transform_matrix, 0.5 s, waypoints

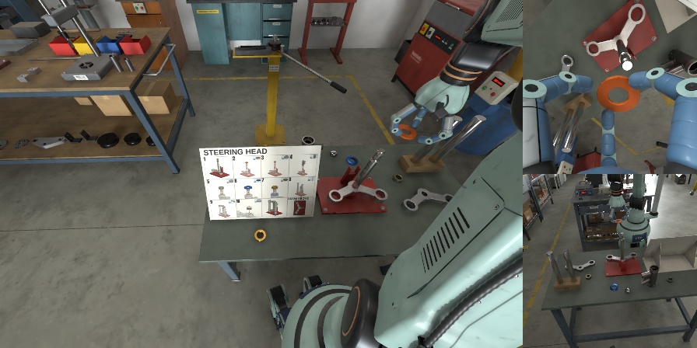R 331 -303 379, -1 0 -100, 98 21 -1, 50, tips 0 -30 136, 31 15 137, -31 15 137. Base. Camera 45 193 734, 57 -14 -81, -24 -97 0
matrix: -0.208 0.978 -0.012 0.331 0.978 0.208 -0.003 -0.303 -0.001 -0.012 -1.000 0.379; gripper: 0.050; thumb: 0.000 -0.030 0.136; index: 0.031 0.015 0.137; middle: -0.031 0.015 0.137
base: 0.000 0.000 0.000

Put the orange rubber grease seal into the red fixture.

matrix: -0.207 0.978 -0.005 0.352 0.978 0.207 0.003 -0.296 0.004 -0.004 -1.000 0.363; gripper: 0.035; index: 0.023 0.014 0.134; middle: -0.023 0.013 0.134
